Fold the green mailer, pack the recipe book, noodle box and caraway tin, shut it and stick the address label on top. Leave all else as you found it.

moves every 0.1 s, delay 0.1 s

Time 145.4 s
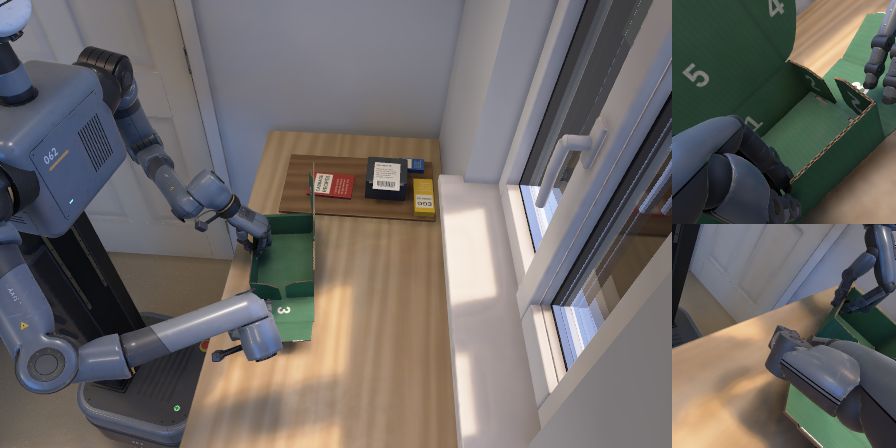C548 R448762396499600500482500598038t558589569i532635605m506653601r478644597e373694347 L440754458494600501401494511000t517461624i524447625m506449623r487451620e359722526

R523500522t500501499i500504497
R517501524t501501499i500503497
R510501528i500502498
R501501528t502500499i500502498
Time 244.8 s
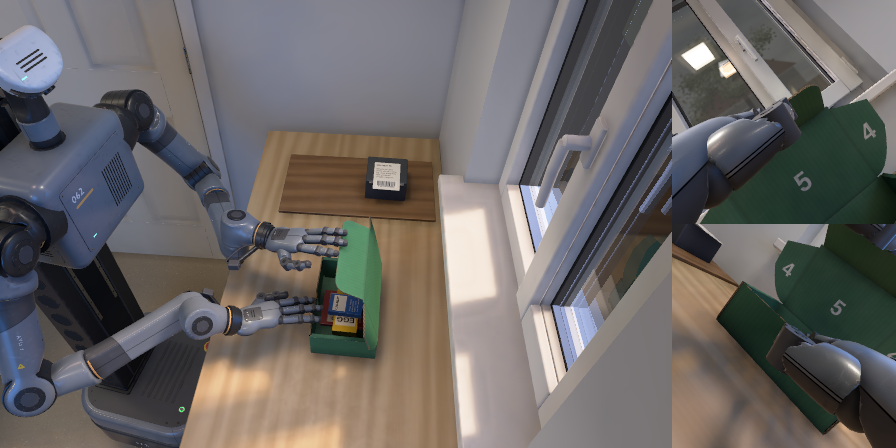C548 R461763406539591510588459524040t560591568i533641598m506654601r478644598e340741359 L484732425573564476440577521042t561409568i534355594m506346600r478353593e397743519

Rt499500499i500502497r500498502 L501513504503500513500i500500499m500505505r501507508
R500507499t497500500i500503496m500495505r500498501 L500503507506499520500t502500501m500502503e512496498
R500507499500500504500t498500500i500503496m500495506r500503496 L503499506507499523500t502500501i500499499m500499499r500503504e520493494
Ri500504495m500495506 L508499504507500523500t499500500m500496496r500499499e525491488
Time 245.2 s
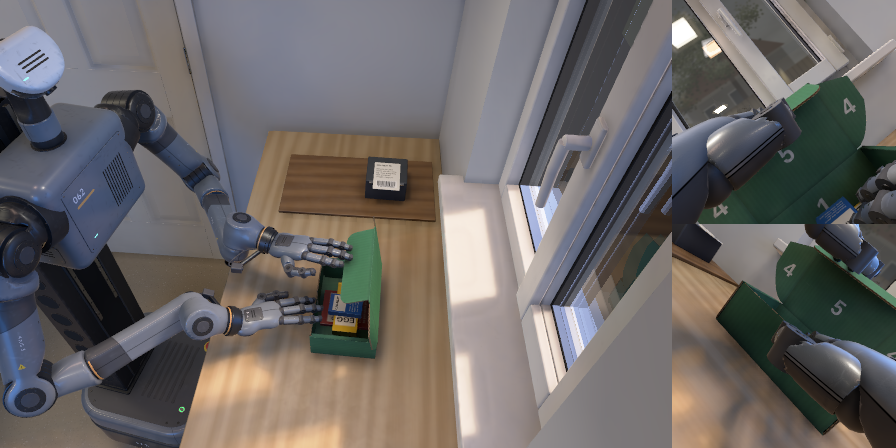C548 R461763406540591510588459524040t561591568i533642597m506653601r478646595e340741359 L484738426563575479429566524040t560409567i534355594m506350605r478359601e397743519

Rt502500500r500503496 L514498501507500523500i500499498m500495493r500496496e528488483
Rt503500500r500503496 L516498500506499519500i500501501m500496494r500496495
Ri500501498m500491509 L510499500503499511500t501500500i500502502m500497495r500497495
Rt498500500i500500499r500499501 L502500500500500502500i500503503m500504504r500497495
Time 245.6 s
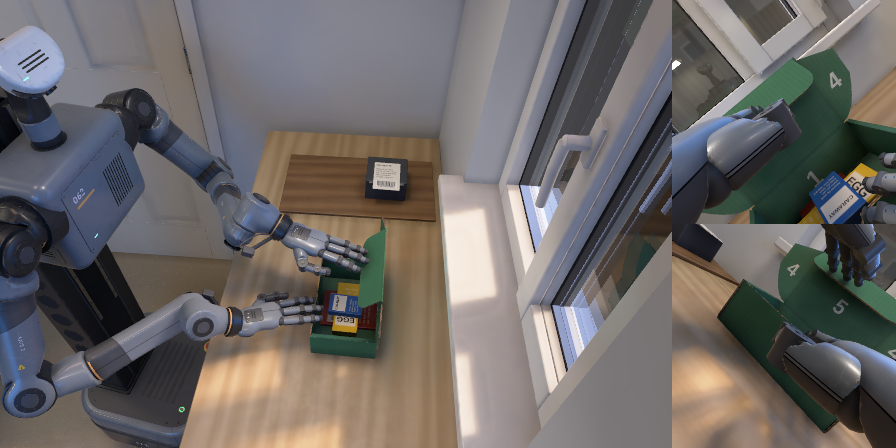C548 R461764406539592510588460525042t562591568i533644595m506655598r478649591e340741358 L487737427537592488413539530044t559409567i534355593m506343596r478354596e408739512

Ri500499501r500498503 L493495500495500489500t503500501m500508510
Ri500497504m500494507 L487489501493500481500m500506508
Rt500499500i500497504m500497505r500501499 L485484506494500483500t499500500
Rt502500500i500497504r500502497 L485481511495500488500m500504505r500497495
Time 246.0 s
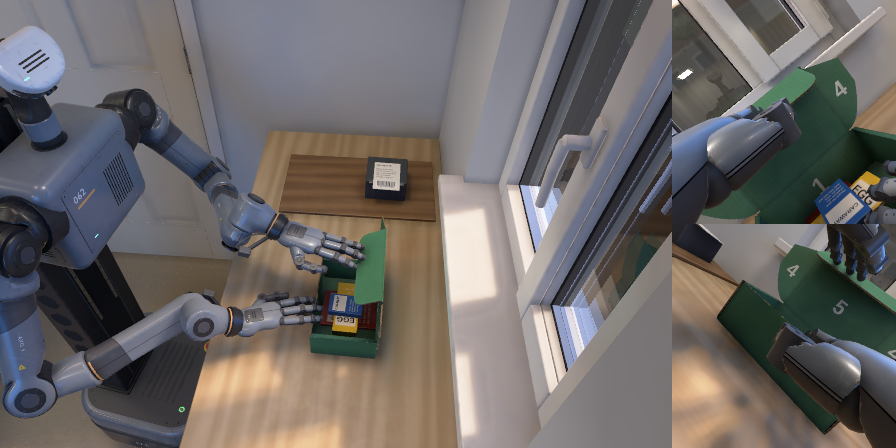C548 R461764406539592511588460525040t560591568i533643596m506654600r478648593e340741358 L485734427549586484419551528040t562409568i533357596m506347601r478354595e404741515

Rr500502496 L481484517m500504505r500497496e485502521
Rt499500499i500497504m500495506r500500499 L481492525499502499500m500500501r500498497
Rt498500500i500498503m500497504r500499501 L493506538501506501500t501500500m500498497r500499499
Ri500499502m500499500r500501499 L505516548501509503500m500497496
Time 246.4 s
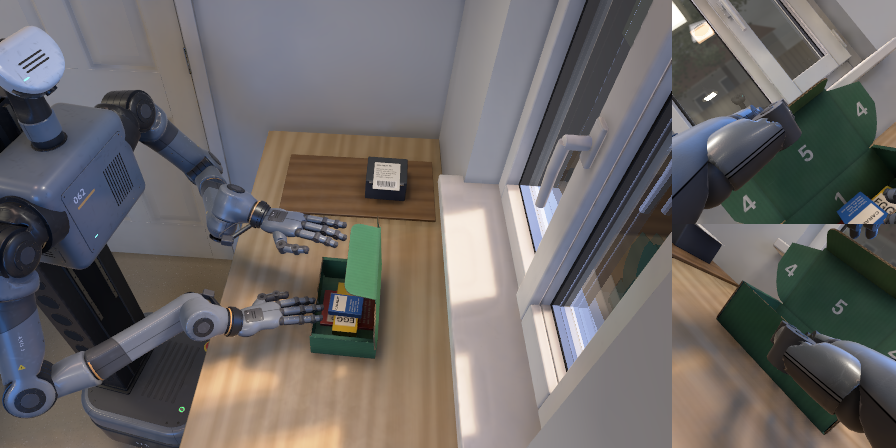C548 R461763406539591511588459524041t561591568i533642598m506656598r478648592e340741358 L478728435558579480425561526038t560409568i533358596m506350605r478352593e397742525

Rt500500501i500500499m500503496r500503496 L510520551501510504500t499501499m500496495
Rt502500500i500503496m500503495 L510521551501511503500m500496495r500501500e481468554
Rt503500500m500503495r500501498 L510520550501511503500t499500500m500496495r500501501e483461551
Ri500503496m500502496r500498502 L510520551502510503500r500502502e486457544
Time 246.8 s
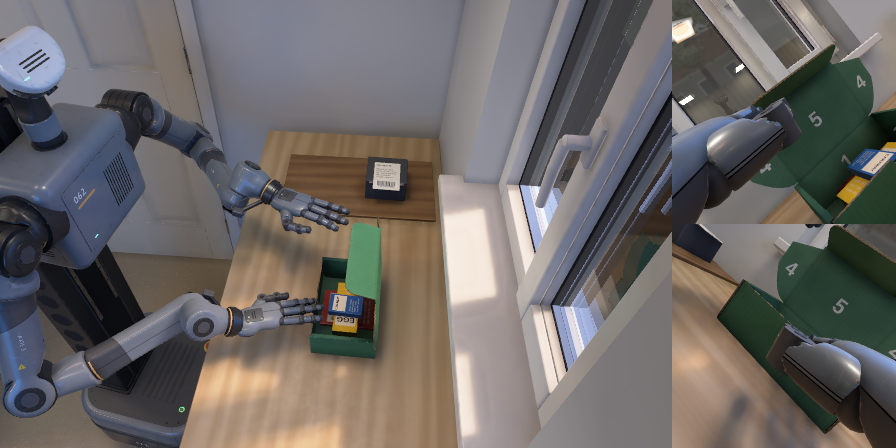C548 R461764406539592511588460524043t561591568i533643597m506659594r477650590e340741358 L481737459550582472429557541041t559410567i533358596m506346601r478354594e386727554

Rt499500500i500503496m500502496r500497505 L512520550502510503500t502500501m500501501r500502503e491453538
Rt497500500i500503496m500502497r501495506 L518519544501510503500t503500500e503455528
Rt498500500i500503496m500501499r501494508 L532516531500507502500t502500500e522465513
Ri500503496m500499501r501492509 L545512515501504501500t499500499e537479499
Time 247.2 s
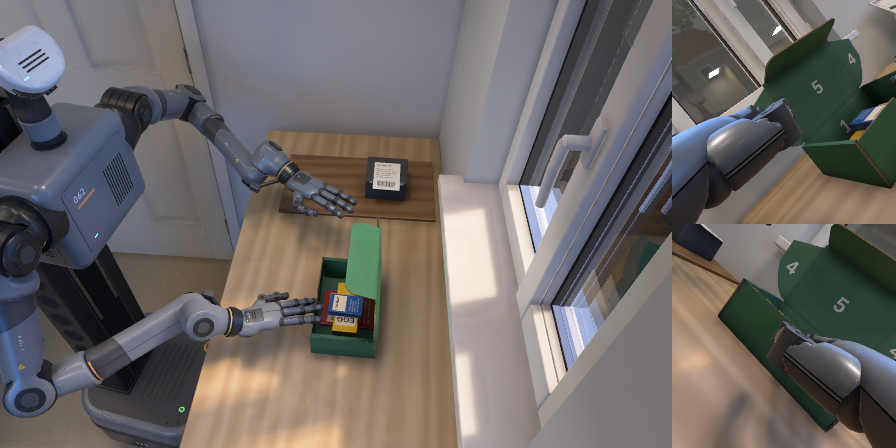C548 R461764406538592510589460524044t561591568i533644595m506660592r478648592e340741358 L486744477542585467433553552041t561410568i533358596m506346601r478355597e385712565

Rt502500500i500503496m500496506r501492509 L552508501t497500499e544490488
Rm500494508r501492509 L549505493t498500500
Rt499500500i500503496m500494508 L537504492
Rm500493509 L523503494t501500501
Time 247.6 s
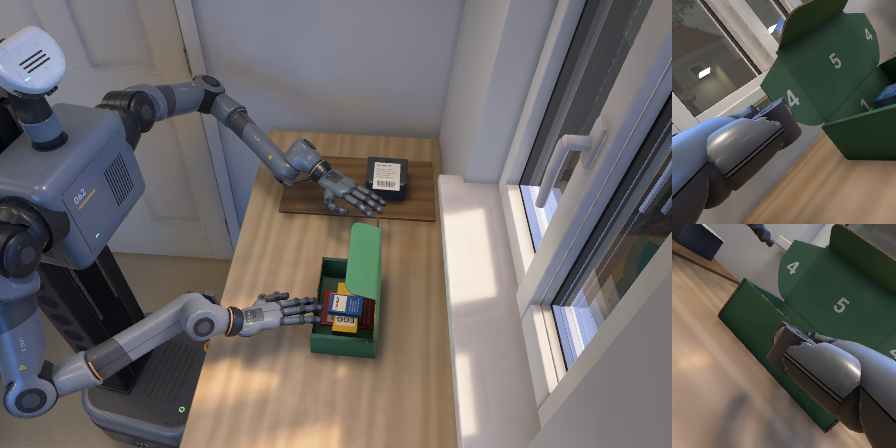C548 R461764406538592510588460525044t561591568i534645595m506658595r478646595e340741358 L506748479540585466435552555041t559410567i533358596m506347601r478356597e402705562

Rm500492510 L510501497t503500501
Rm500492510 L503500498
Rt502500500r501495506 L500501499t499500499
Rt503500500i500503496m500494507 Lt497500499
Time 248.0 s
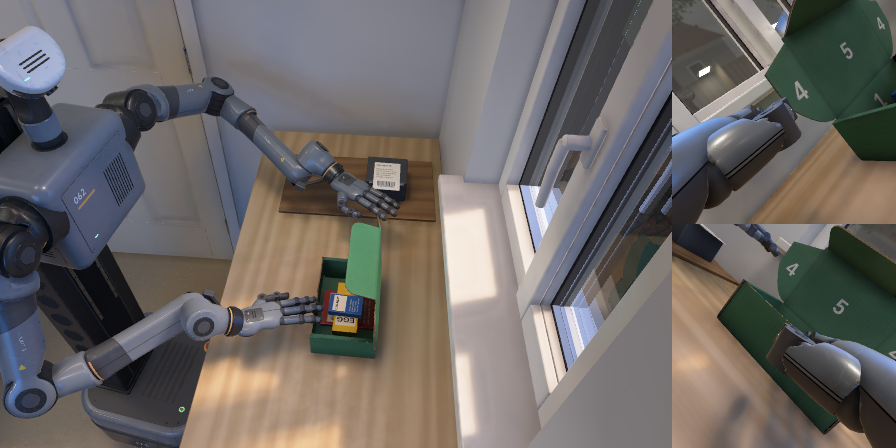C548 R461763406539592510588460525043t559591568i534647592m506655599r478644597e340741358 L512748477540585466435552555041t562410568i533358596m506347601r478356597e407705559

Ri500501498m500497503r500497504 Lt498500499
R501509499t499500500i500499502m500500499r500498503 L500501495
R503513499 L498501484t502500500
R504515499i500500501m500497503r500498503 L494501479t503500501
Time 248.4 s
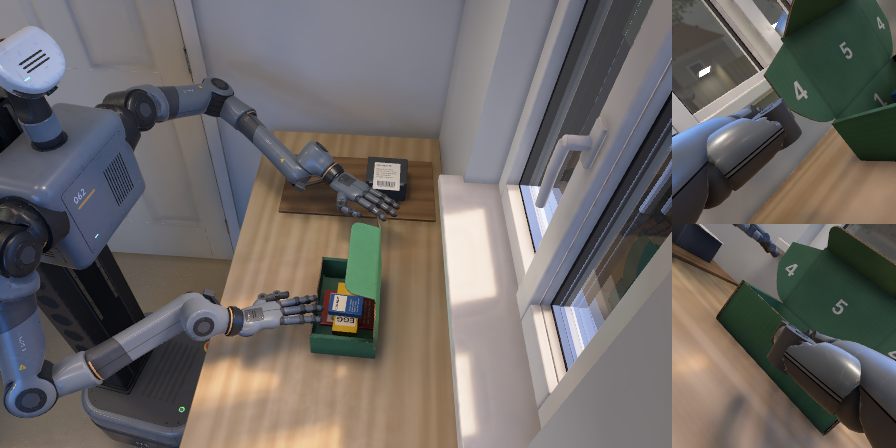C548 R461764406539591510588459525043t562591568i534647591m506655599r478646596e340741358 L512748477540585466435552555040t560409567i533358596m506347601r478356597e407706558

Ri500498503m500495507r500500499 L488503483t502500501
Rt501500500m500494507r500502498 L482505489t498500500
Rm500494507r500503496 L479506491i500501502
Rt499499499m500492509r500503496 L479506489500501500500i500503504
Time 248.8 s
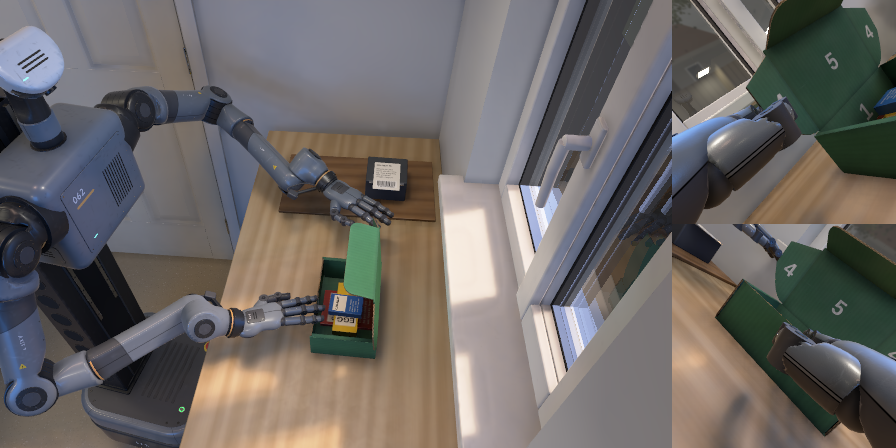C548 R462764406541591510587458525044t560591568i534648590m506656598r478648592e340742359 L506749470541585467434553554040t562409568i533357596m506347601r478356597e405712557

Rm500491509r500501499 L481505484t501500500
Rt499500500i500496505r500498503 L483504480
Ri499496506m500492509r500497504 L486503478t503500501i500500501
Rt501500501i499494508m500496506r500497505 L490502477i500498498
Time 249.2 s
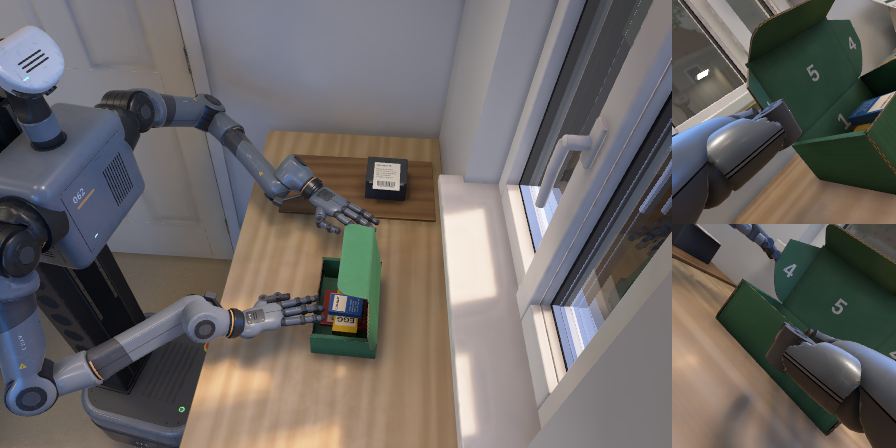C548 R462765406541591511587457524044t559590567i534648589m506654599r477650590e340742359 L498750465541585466435553554039t560409568i533360599m506347601r478356597e399718556

Rt501500500i499493509m500497505r501496505 L494500475501499501500t498500500i501496495
Rt499500500m500497505r501493508 L497498473501497500500
R501511498i499493509m500494507r501492509 L497498472500495500500t498500499i500497495
Ri499493509m500492510r501492509 L497499473500492500500i500497496
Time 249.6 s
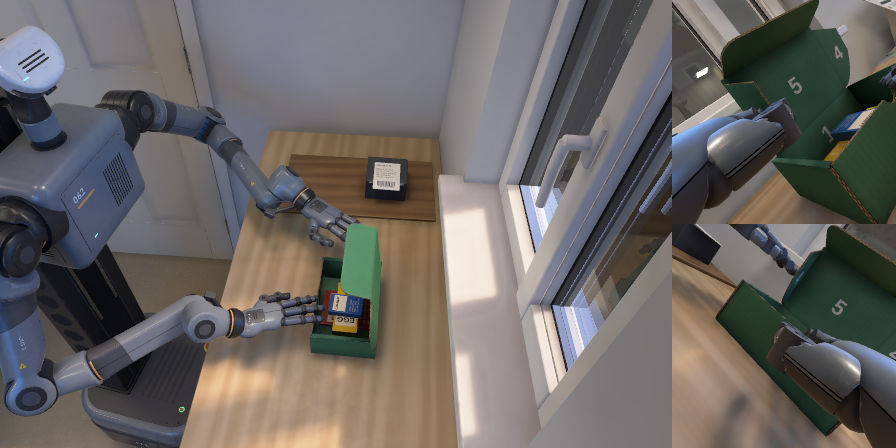C548 R462764406541590511587457524045t560591568i534647591m506656597r478646594e340741359 L494750455541585468433552552040t560409568i533357596m506347601r478356597e399725550

Rt501500500i499493509m500493508 L496498473501489499500t502500500i500498497e497526467
Ri499493509m500493508 L497499473501488500500i500499499e497524465
Rt503500500m500498502 L498499473500488500500t499500500i500502503e499521463
Ri499496504m500503496r500497503 L502499474501489500500e502517463
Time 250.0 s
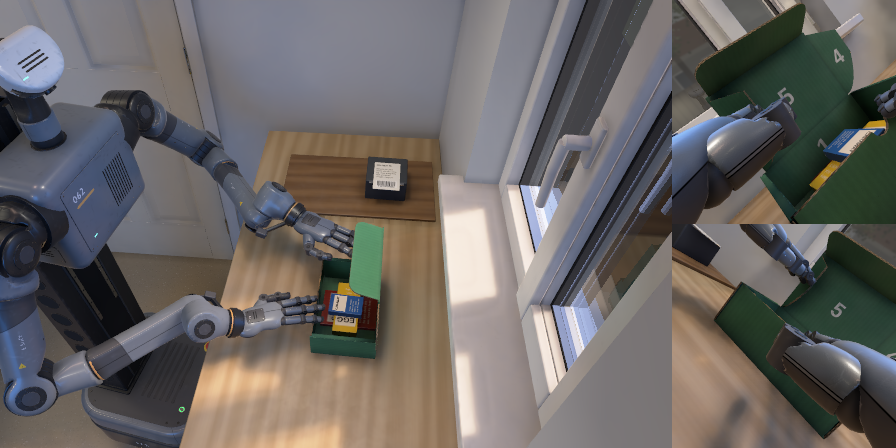C548 R463764406542590511587456525043t560591568i534645594m506655599r478643599e340741359 L492749444546585474425553541042t561409568i534355593m506347601r478356597e397736535

Rt499500500i500500499r500499501 L510499476501490500500m500500499
Ri500503496m500503496r500501500 L517499479501492500500t501500500m500499498
Ri500503496m500502497 L521500485501496500500
Rt501500500i500503496m500500499r501494507 L519500492t503500501
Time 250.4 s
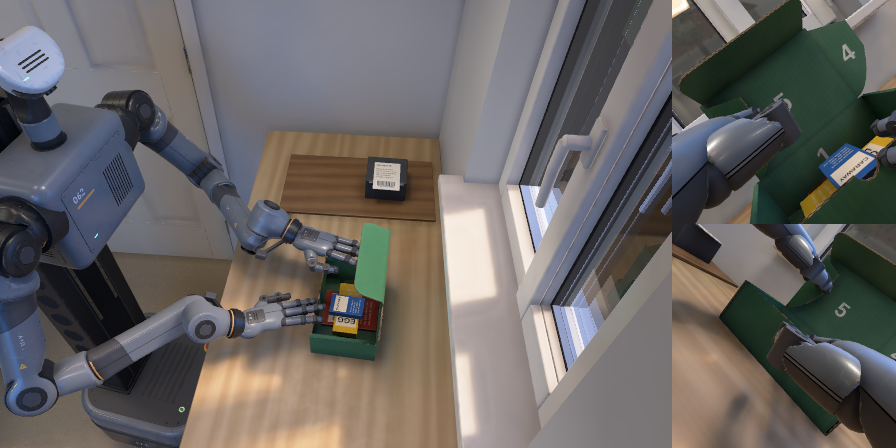C548 R462765406541591511587458525044t560591568i533644596m506659593r478647593e340741359 L495748434549585482420553528040t559409568i533357596m506347601r478356597e400742520

Rm500498503r501493510 L511500498500500500500m500500501
Ri500498502m500493510 Lt499500500m500501502
Rt499500499i500498502m500492510r501492510 Lm500502503
Ri500498502m500492510r501492510 Lm500502503
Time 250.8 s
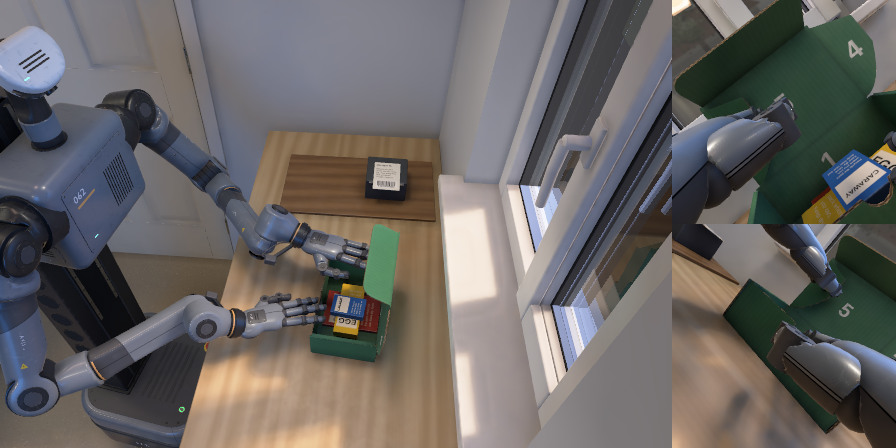C548 R463765406540591510588459525045t561591568i534646593m506660593r478649590e340741359 L499748432550585483420553528041t562409568i533357596m506347601r478356597e403741516

Rt499500500i499496505m500492510r501492509
Ri499494506m500492509r501492509 Lt501500500m500501500
Rt501500501i499494507r501492509 L503503499m500496495
Rt502500501i499493507m500492509r501493508 L503504499t499501500m500496495
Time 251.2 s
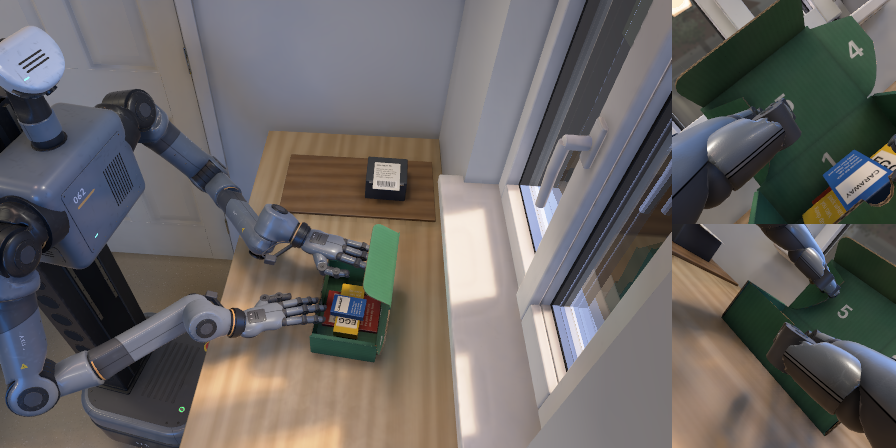C548 R463764406540591510587458525042t560591568i533644595m506656597r478646595e341741359 L499748432550585483420553528040t560409568i533357596m506348603r478356597e403741517

Ri499495506m500495507
Rt499500500m500497505 Lt499500500m500496495
Ri500497504 Lm500497495
Rm500492509r501495506 Lt502500500m500497495
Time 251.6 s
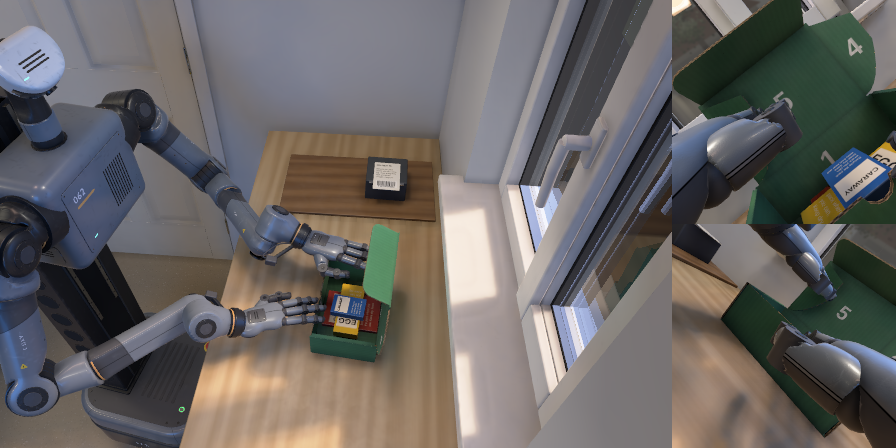C548 R463764406541591511587458525042t562591568i533643596m506656598r478645596e340741359 L500749432550585483420553528042t559410568i533357596m506344599r478356597e403741516

Rt500500499m500495507r500496505 Lt503500500m500497495
Rt502500500m500496505 L502501499t502500500
Ri500498502m500495506r501495506 L505501498500501500500t498500500
R499513498t499500500i500499501m500495506r501493508 L509501497500503500500
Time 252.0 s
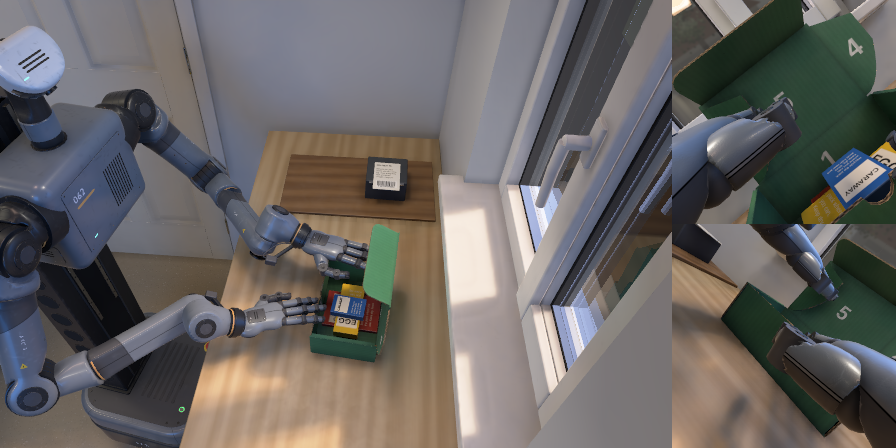C548 R463764406541591510587458525042t560591568i533643597m506656597r478646595e340741359 L500749432550585483420553528042t562410568i533357596m506344598r478356597e403741516

R499514499i500500499m500494507r501492509 L511501496500504501500t498500500
Ri500500499m500493508 L511502496501504501500
R499514499t501500500m500492510r501492509 L508502497t502500500
Ri500499502m500492510 L504501498500501500500t503500500m500496495
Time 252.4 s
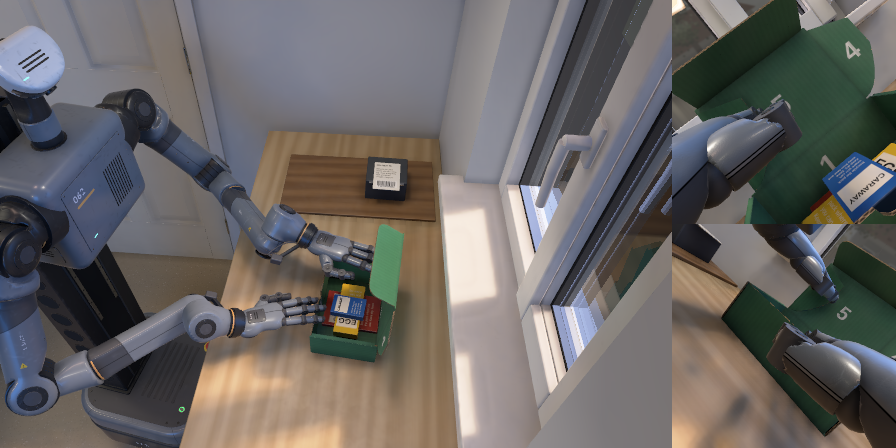C548 R463765406541591510587458525042t560591568i533644595m506656598r478646595e340742359 L503749431549585480421553531042t559410568i533357596m506344597r478356597e406739516

Rt503500501i500498504
Ri500498502m500493508 L502502499t499500500m500497495
Rt499500500i500499501m500494507 L501502500t497500499m500500499
Ri500502497 L490503508500503501500t498500500m500505506
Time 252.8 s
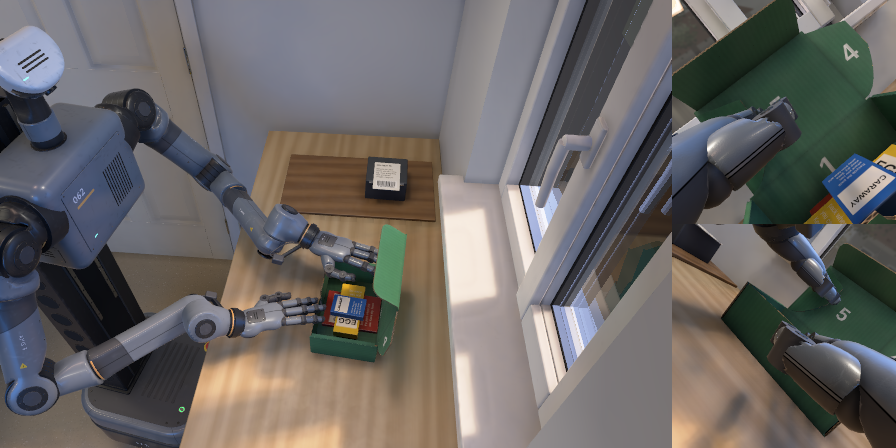C548 R463764406542590510587457525042t562591568i533643596m506657597r478646595e340742360 L504749431549585480421553532044t562410568i533357596m506341594r478356597e406739516

R499514498i500499500m500492509 L477504519501507501500m500509511e485498534
Ri500499501 L477505529500511501500t502500500e485491547
Rt501500500i500498503 L486506535500514501500t503500500m500506507e490481553
Rt503500500i500497504m500491509 L497505539500516501500t502500500m500504505
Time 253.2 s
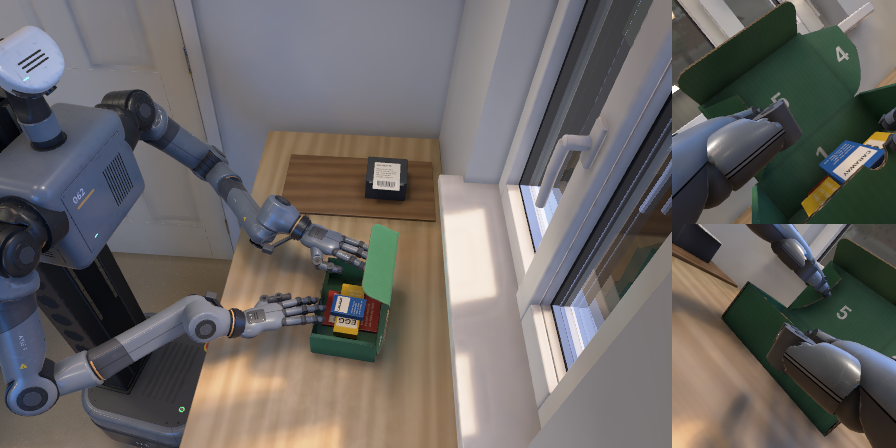C548 R463765406541590510587457525042t560591568i533644595m506656598r478646595e340741360 L496749438547585475425553540040t560409568i533357596m506348602r478356597e401738528

Rt502500500i499496505 L503504540500516501500t498500500m500500501
Rt499500500i499495506m500492509 L492502535500513501500m500497497
R499513498t497499499m500496505 L475501526500508501500
R499497494t498499500m500497505 L472500509501502502500t501500500
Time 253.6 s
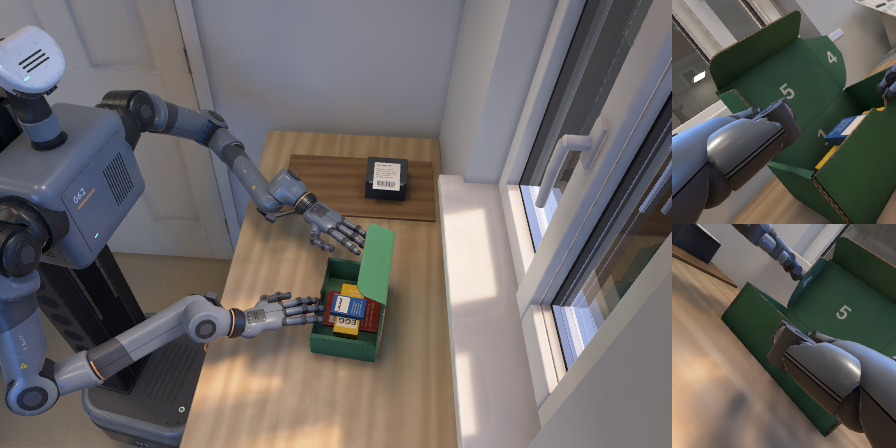C548 R463765406542590510587457525041t562591568i533643596m506654599r478646595e340741359 L493751454540585466436553556039t560409568i533357596m506350605r478356597e400724550

R501478488500500506500i500498502m500497505 L478499493502498503500m500499498
R506472473501499502500t501500500i500502497m500497504 L483498485502496504500t503500500m500499499
R509475460501497499500i500503496m500499500r500501498 L483498485502496503500
R508482453501496497500t499500499i500502497m500502497r499504495 L482498486503496503500t498500500
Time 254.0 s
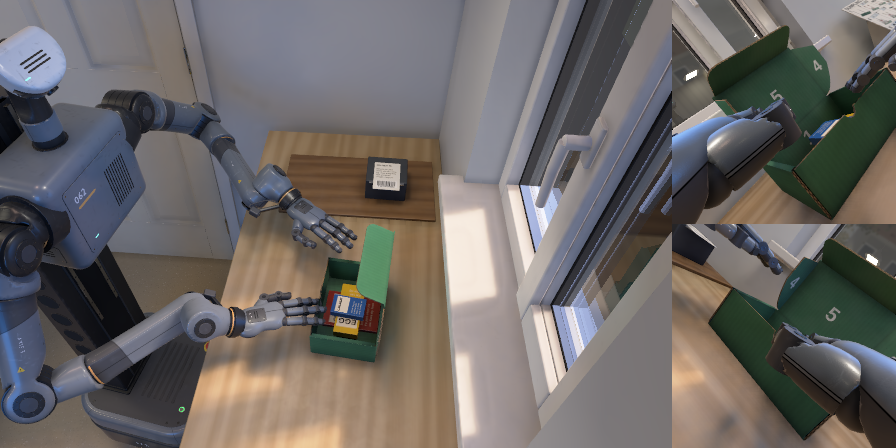C548 R464757400539591511588460525039t560590568i533641599m506652604r479639603e342737353 L483750454537587468434549556040t561409568i533357596m506348602r478356597e394724554

R508486451502496496500t498500500m500502497r499505494 L482498486503496503500
R509488450502496495500t499500500 L482497485502497503500t498500500
R510488450502496495500r500502498 L482498485502497503500
R513489452502496496500t502500500 L483499486503496503500t502500500e503508490
